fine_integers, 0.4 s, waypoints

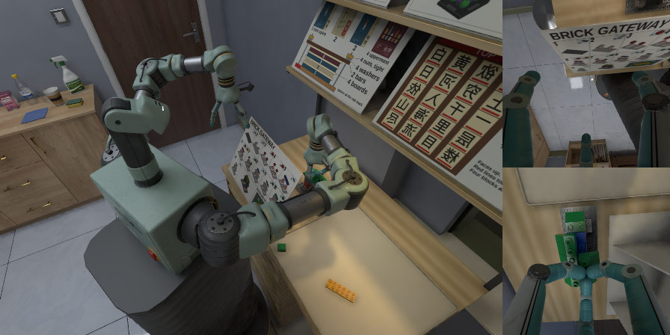R 574 -159 143, -1 -1 -100, -53 85 0, 4, tips 0 -9 133, 9 5 133, -9 5 133. L 483 182 336, 0 0 -100, 0 -100 0, 142, tips 0 82 147, 71 -41 147, -71 -41 147. Base. Camera -127 -508 944, 51 51 -70, 65 -76 -8
57429,-15891,14265,8561,-30117,84,363,0,-946,13284,854,451,13344,-887,526,13253,48308,18247,33579,31414,2,-29,14210,0,8201,14657,7109,-4106,14653,-7107,-4108,14653,0,0,0

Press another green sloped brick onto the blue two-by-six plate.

57429,-15943,13811,8598,-30228,78,33,0,-584,13022,303,117,12942,-440,269,12902,48293,18166,33599,31417,1,-52,14210,0,8202,14656,7109,-4106,14653,-7107,-4108,14653,2,-6,-2
